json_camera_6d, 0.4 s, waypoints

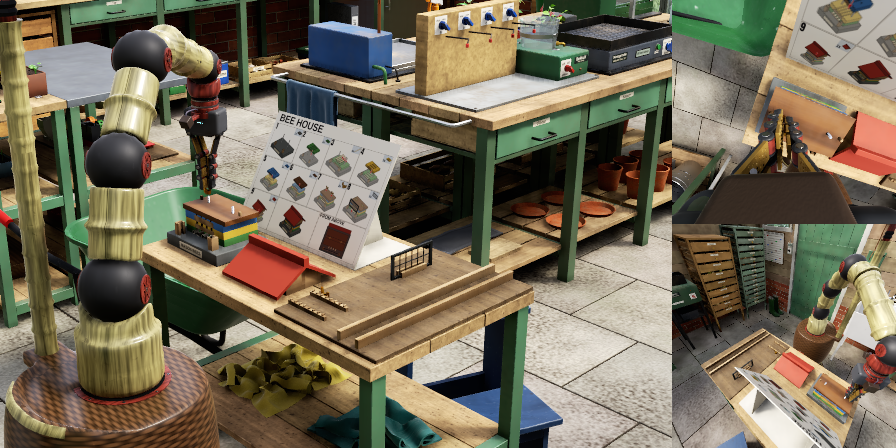R -304 -104 2456, 0 93 37, 92 14 -37, 2. Base. Camera 952, -1 -93 -37
{"arm": {"position": [-0.304, -0.104, 2.456], "rotation": [0.399, -0.338, 0.853, 0.917, 0.142, -0.373], "gripper": 0.002}, "base": [0.000, 0.000, 0.000]}

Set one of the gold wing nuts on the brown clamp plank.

{"arm": {"position": [-0.304, -0.094, 2.460], "rotation": [0.410, -0.333, 0.849, 0.912, 0.148, -0.383], "gripper": 0.000}, "base": [0.001, -0.001, 0.000]}
